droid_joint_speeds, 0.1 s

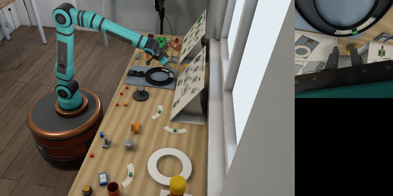R joints 23 7 103 31 45 -56, 788 -219 95, 56 16 -81, -27 96 0, 27. Camera 426 -1577 1029, 12 75 -65, 99 -16 0

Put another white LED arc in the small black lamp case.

[0.28, -0.04, -0.02, -0.17, -0.06, 0.39, 0.76]
